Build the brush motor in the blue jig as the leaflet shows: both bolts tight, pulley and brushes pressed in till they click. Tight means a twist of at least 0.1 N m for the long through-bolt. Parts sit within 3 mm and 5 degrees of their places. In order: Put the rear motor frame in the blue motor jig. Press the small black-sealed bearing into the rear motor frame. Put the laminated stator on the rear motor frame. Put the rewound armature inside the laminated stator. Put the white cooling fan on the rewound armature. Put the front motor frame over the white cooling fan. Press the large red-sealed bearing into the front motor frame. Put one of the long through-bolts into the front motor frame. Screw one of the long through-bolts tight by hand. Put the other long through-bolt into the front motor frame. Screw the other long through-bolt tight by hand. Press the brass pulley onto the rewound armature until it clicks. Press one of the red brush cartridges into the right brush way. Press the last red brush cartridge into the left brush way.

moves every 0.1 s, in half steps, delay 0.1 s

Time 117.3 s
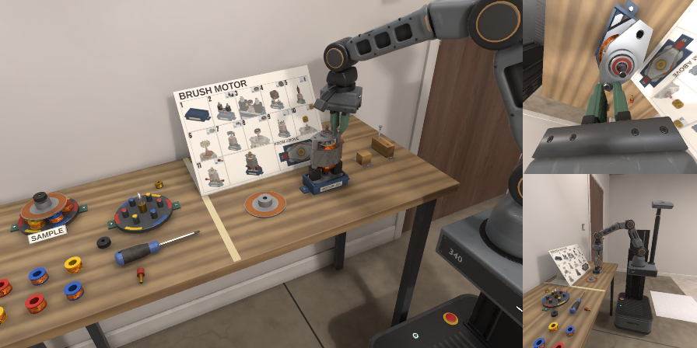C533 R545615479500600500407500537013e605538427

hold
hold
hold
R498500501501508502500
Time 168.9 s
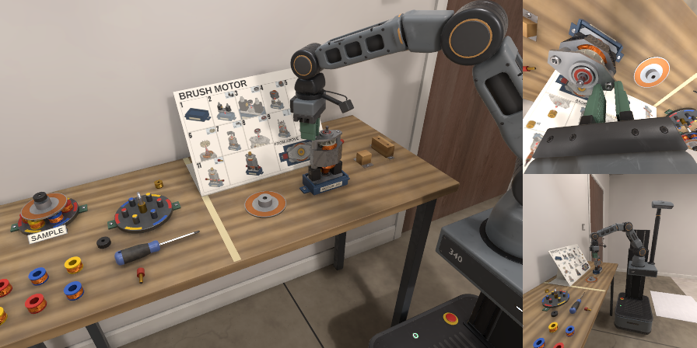C533 R525615471500600500460500408017e594544427

R500496485498382501500
R501498487498378501500
R505500487498380501500
R508500488498380501500
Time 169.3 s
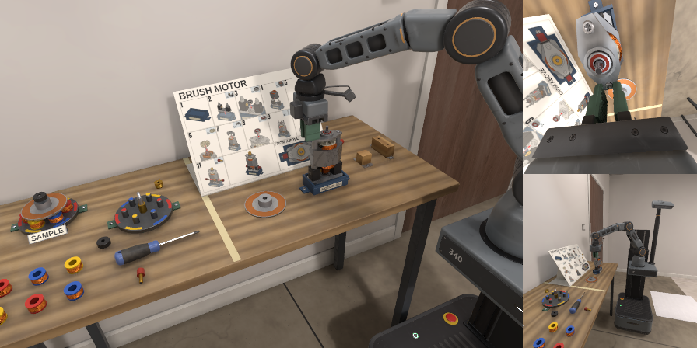C533 R525614468500600500542500409013e594543426

R510502492498378501500
R510502494499384503487
R507502495500428500500
R504500498500474500500
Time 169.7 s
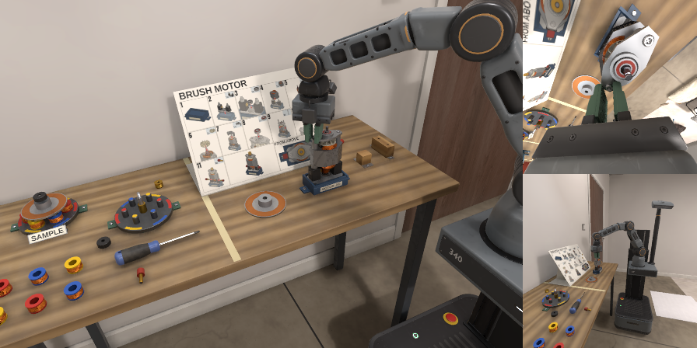C533 R527615466500600500595500470013e596542424

hold
hold
hold
R498500501500508500500
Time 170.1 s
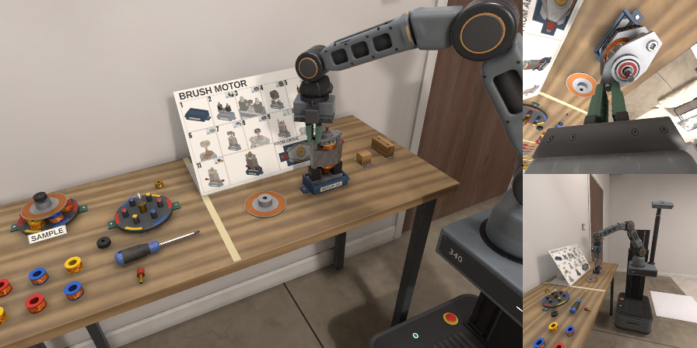C533 R527615466500600500597500474009e597541424

R493500503500550500500
R490500506502594499500
R489500509502616499500
R490500513502622499500
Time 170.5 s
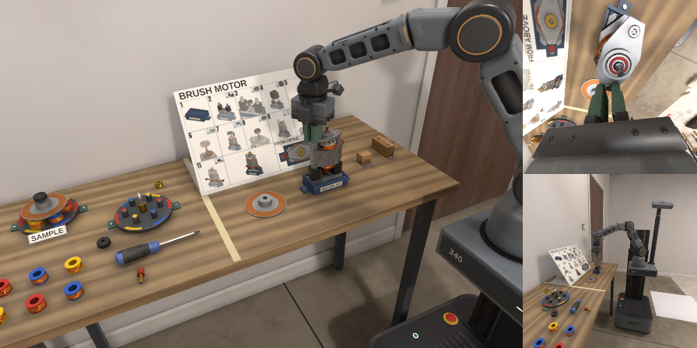C533 R526615466500600500575500434009e596542425

R493500514502622499500
R495500515504622498500
R498500516504624498500
R500500515502616499500
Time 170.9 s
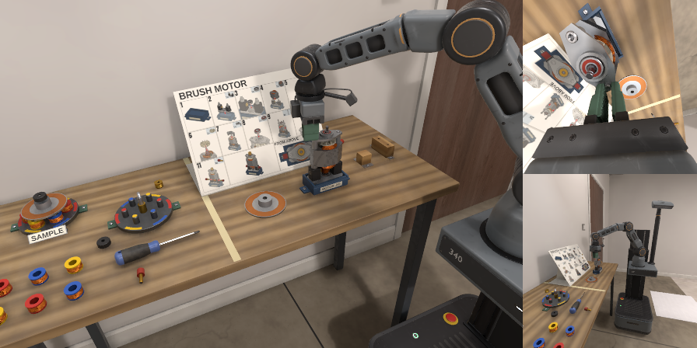C533 R525615469500600500497500400009e594543426

R500500511503574501500
hold
hold
R499500503500500500500
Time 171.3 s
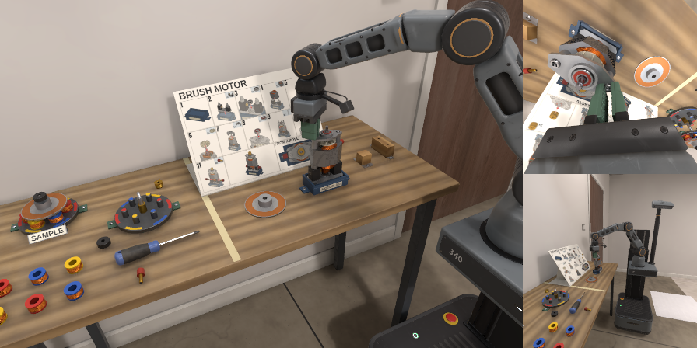C533 R525615470500600500455500411009e594544427

hold
R499500503500500500510
R498500501500500500504
R498500501500492500500
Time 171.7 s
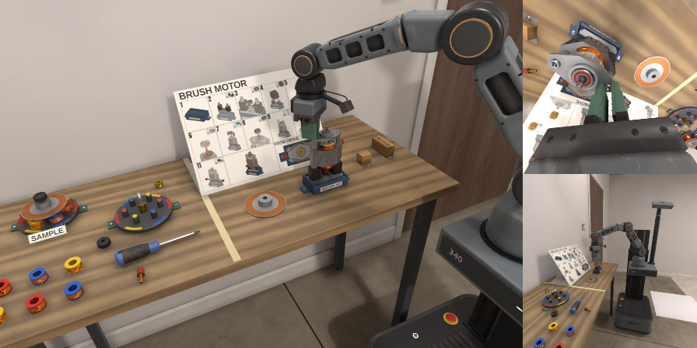C533 R525615470500600499454500411009e594544427

R498498494500450500500
R498496490500406500500
R499498487499384503500
R501500487498378501500
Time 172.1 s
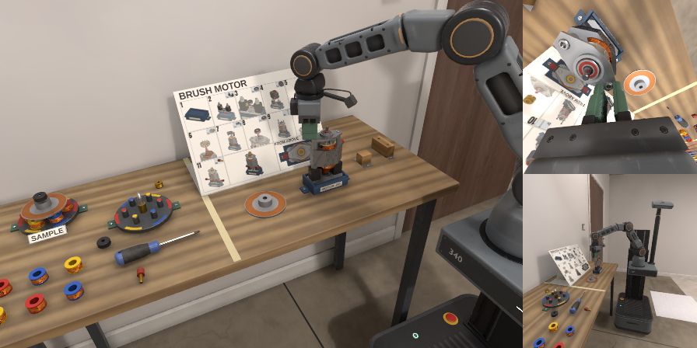C533 R525614469500600500499500400013e594544426

R505500487498378501500
R508500488498380501500
R511500491498380501500
R510502492498386501487
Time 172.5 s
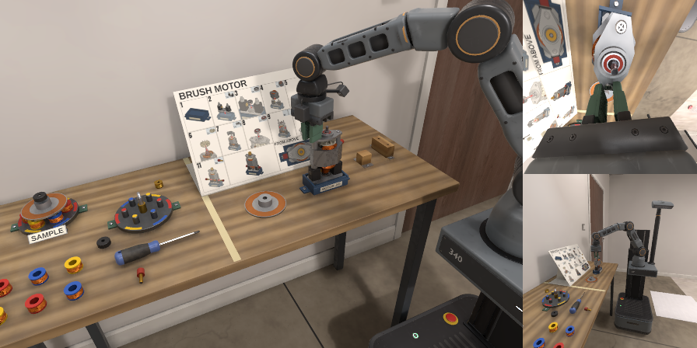C533 R526615467500600500577500436013e595542425

R507502495498426501500
R502500499500472500500
hold
hold
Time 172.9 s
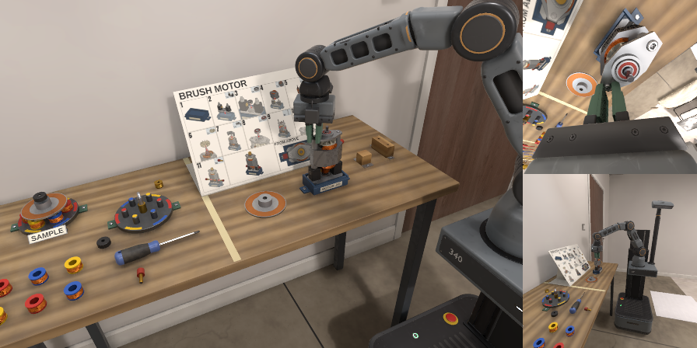C533 R527615466500600500597500475010e596541424

hold
R498500501500510500500
R494500502500550500500
R490500506502594499500
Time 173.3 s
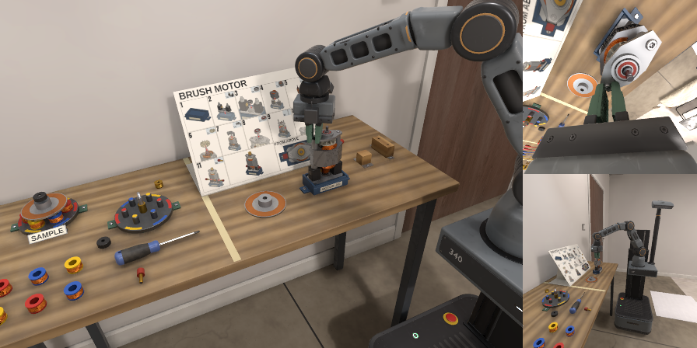C533 R527615466500600500595500468009e596541424

R489500509502618499500
R490500513502622499500
R493500514502620499500
R495500515504622498500
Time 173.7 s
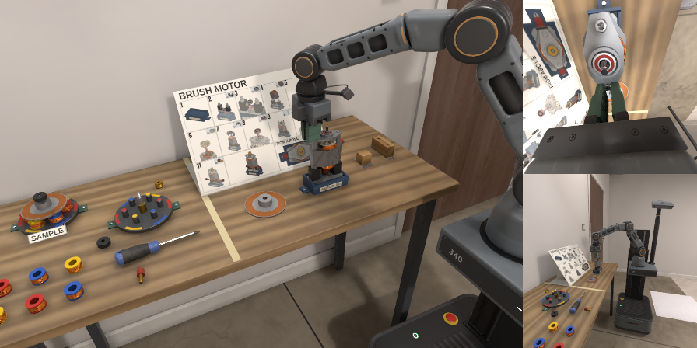C533 R525615468500600499540499408009e595543425

R498500516504622498500
R502500514502614499510
R500500511502574499504
R500500504500520500500
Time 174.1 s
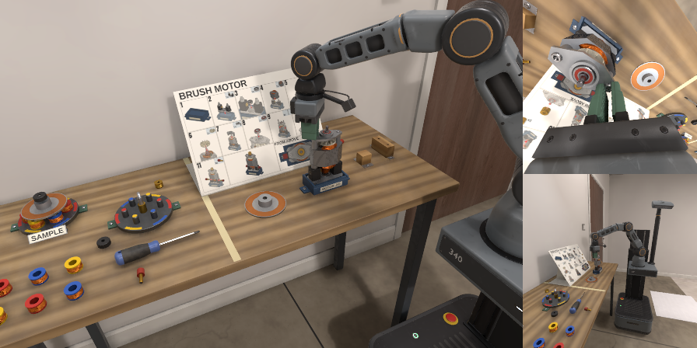C533 R525615470500600500459500409009e594544427

R498498496501454502500
R496496491501404502500
R498498486498382501500
R501500487498378501500
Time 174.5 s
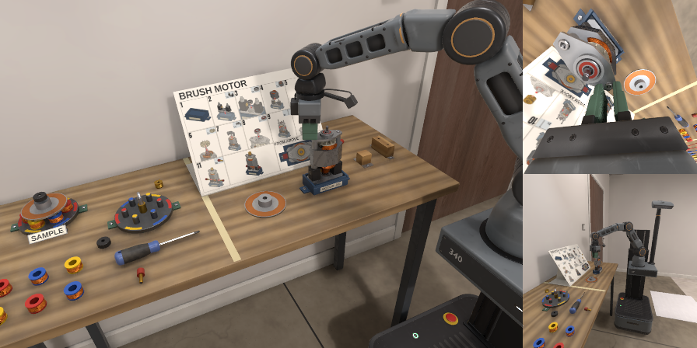C533 R525614469500600500499500400013e594543426

R505500487498378501500
R508500488498378501500
R510500492498378501500
R510502494498386501486
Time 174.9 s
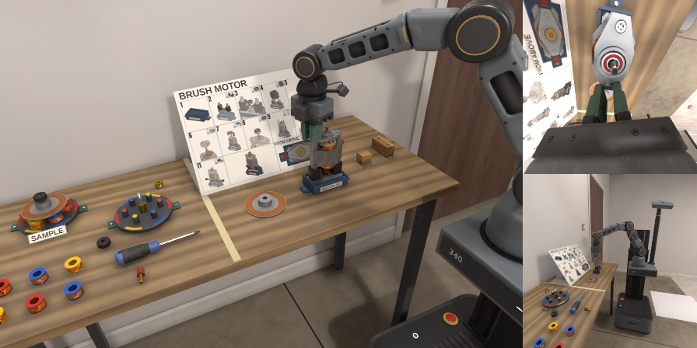C533 R526615467500600500577500436013e595542425

R508502494500428500500
R504500498500472500500
R500500500
hold
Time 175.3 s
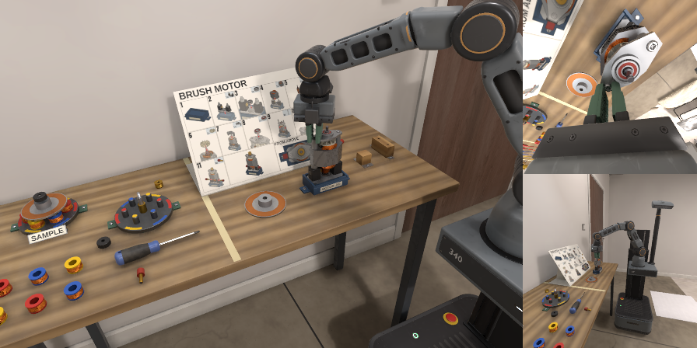C533 R527615466500600500597500475010e597541424

hold
R498500501500510500500
R494500502502550499500
R490500506502594499500
R489500509502616499500
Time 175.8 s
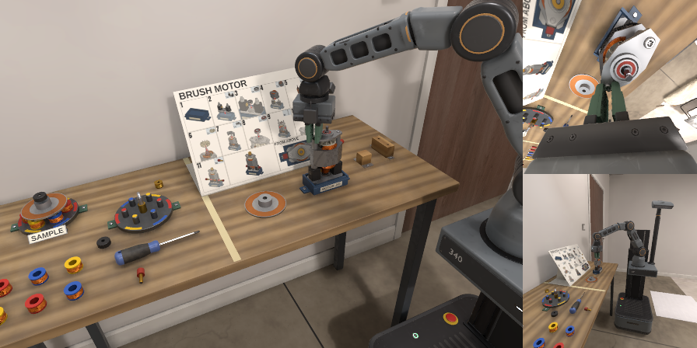C533 R527615466500600500592500461010e596542424

R489500511502622499500
R493500514502622499500
R495500515502622499500
R498500516502622499500
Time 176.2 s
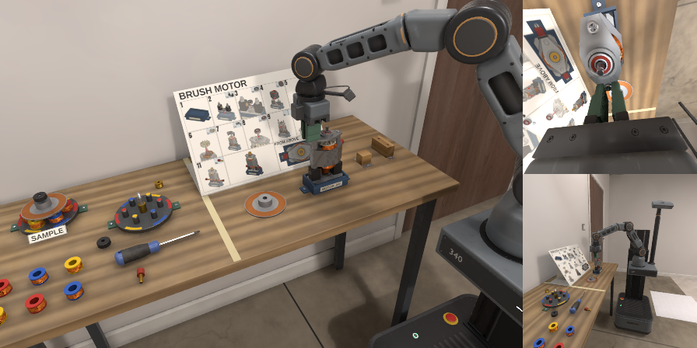C533 R525615468500600500529499404010e594543426

R500500515502612499510
R500500511502572499504
R499500503502520499500
R498498496500456500500
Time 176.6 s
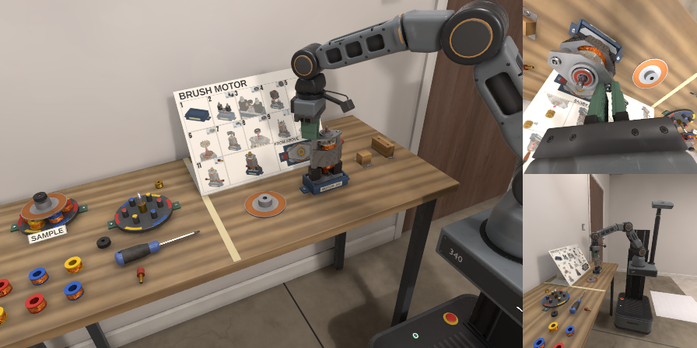C533 R525615470500600499456499410010e594544427

R498496490500404500500
R498498486499380503500
R501500487498378501500
R506500489498380501500
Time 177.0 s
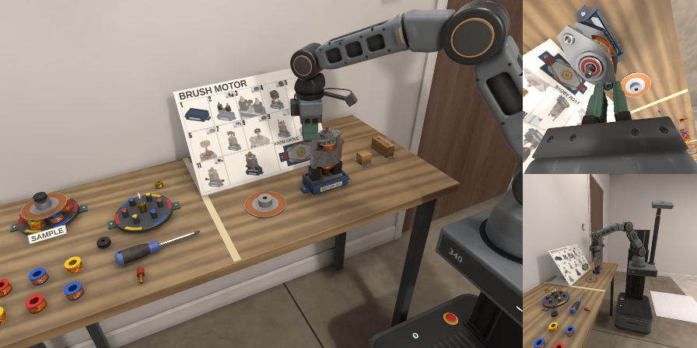C533 R525615469500600500510500401014e594543426

R508500488498378501500
R511500489498378501500
R510502494498386501486
R507502497500428500500
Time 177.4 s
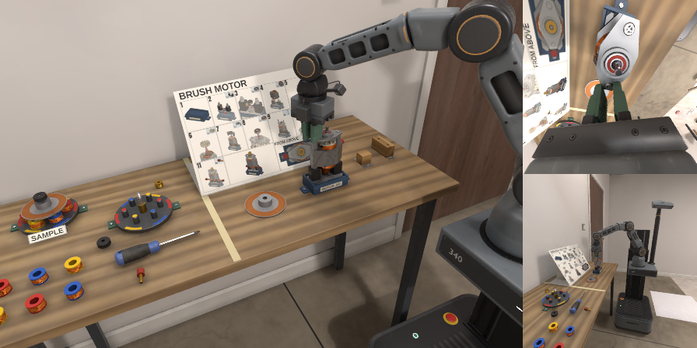C533 R526615466500600500584500445014e596542425

hold
R499500498500496500500
hold
hold
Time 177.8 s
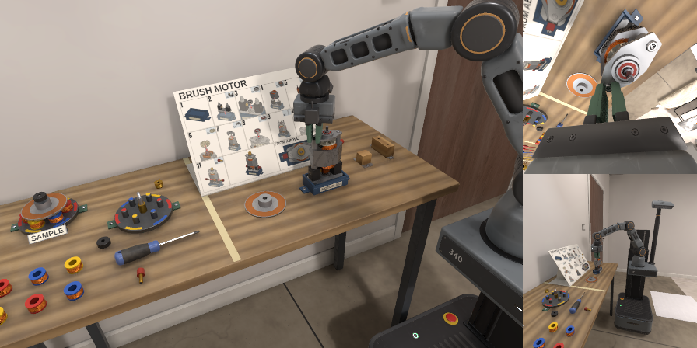C533 R527615466500600500597500474010e596541424

R498500501500508500500
R494500502500550500500
R489500505502596499500
R489500509502618499500
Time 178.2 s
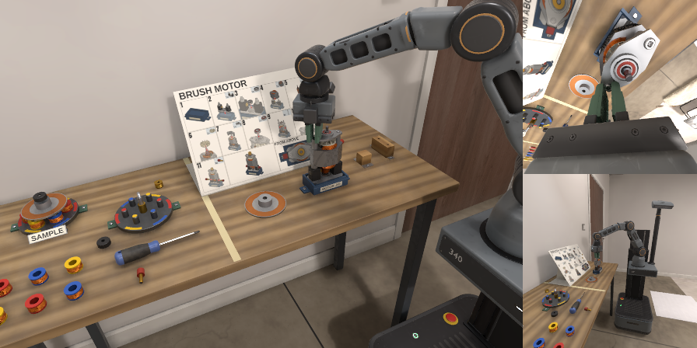C533 R527615466500600500592500461009e596542424

R489500511503620501500
R492500512503620501500
R493500516503622501500
R498500516502622499500
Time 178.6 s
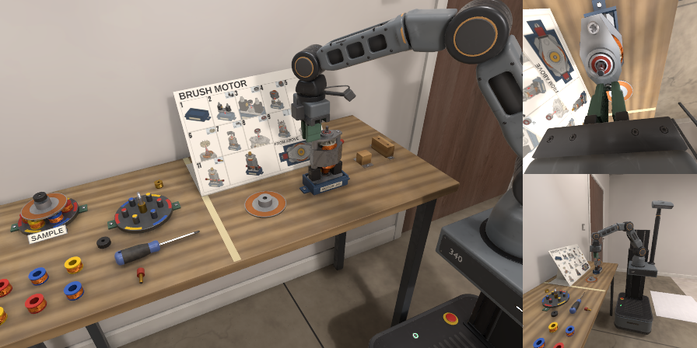C533 R525615468500600500530500404009e595543426

R500500515502614499510
R500500511502574499504
R498500505503520501500
R497498497501454502500
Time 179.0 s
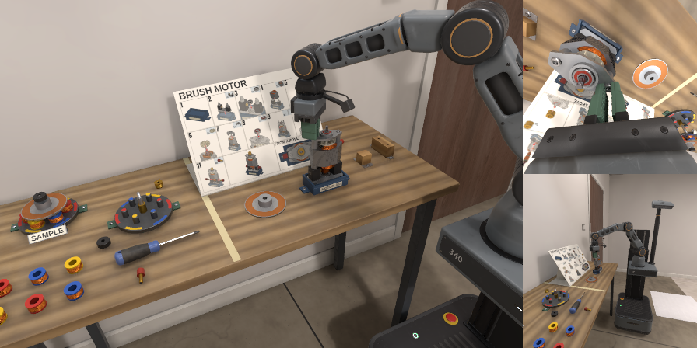C533 R525615470500600499456499410009e594544427

R497496488500404500500
R498498486500382500500
R501500487498378501500
R506500489498378501500
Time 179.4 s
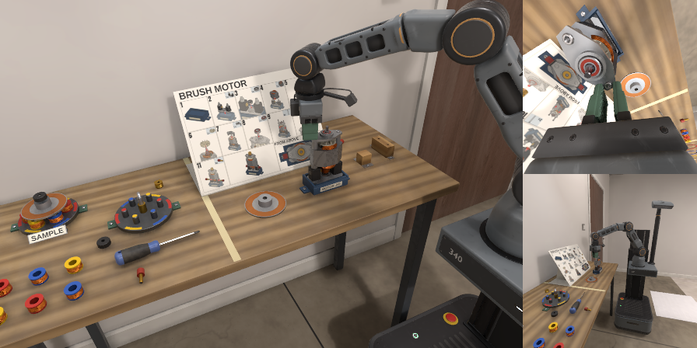C533 R525615469500600500510500400013e594543426

R508500488498378501500
R511502489498378501500
R510502494498386501487
R507500497498428501500
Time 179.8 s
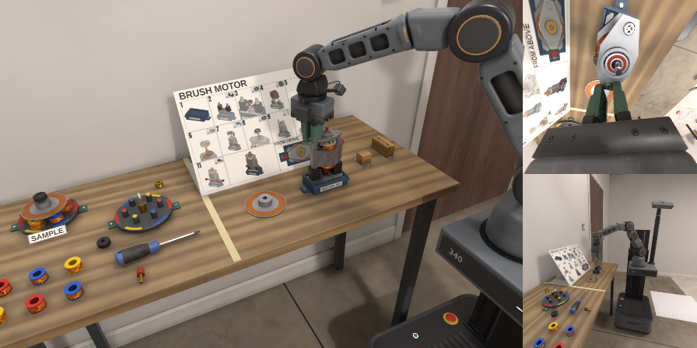C533 R526615466500600500584500445013e596542425

R504500498500472500500
hold
hold
hold
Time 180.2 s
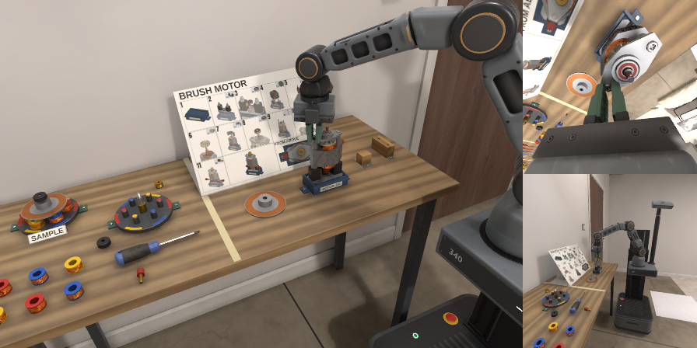C533 R528615466500600500597500475010e597541424

R498500501500508500500
R494500502500550500500
R489500505500596500500
R489500509502616499500
